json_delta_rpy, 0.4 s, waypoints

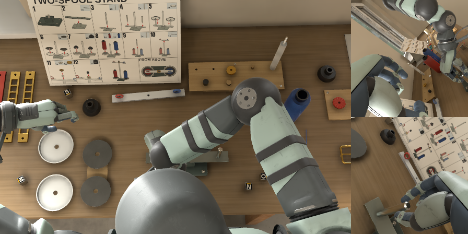R 373 89 871, 0 0 -100, 94 34 0, 7, tips 11 26 105, 15 52 105, 6 38 58, -9 35 52. L 383 279 1073, 9 -41 -91, -19 89 -42, 28, tips 13 -11 90, 13 -67 91, 5 -36 62, -8 -34 55. Base. Camera 77 30 1935, 35 0 -94, -3 -100 -1

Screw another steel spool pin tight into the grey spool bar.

{"right": {"position": {"x": 0.3, "y": -0.5, "z": 0.0}, "grip": 0.00, "thumb": {"thumb_x": -3.3, "thumb_y": 11.3, "thumb_z": -0.9}, "index": {"index_x": 4.4, "index_y": -10.3, "index_z": -1.9}, "middle": {"middle_x": 0.0, "middle_y": 0.0, "middle_z": -0.7}, "ring": {"ring_x": 0.0, "ring_y": 0.0, "ring_z": 0.1}}, "left": {"position": {"x": -0.1, "y": -0.3, "z": 0.1}, "thumb": {"thumb_x": -0.1, "thumb_y": 0.0, "thumb_z": -0.1}, "index": {"index_x": -0.2, "index_y": -0.5, "index_z": 0.0}, "middle": {"middle_x": 0.0, "middle_y": -0.5, "middle_z": -0.2}, "ring": {"ring_x": 0.0, "ring_y": 0.1, "ring_z": -0.8}}, "base": {"forward": 0.0, "left": 0.1, "turn_left": 0.0}}
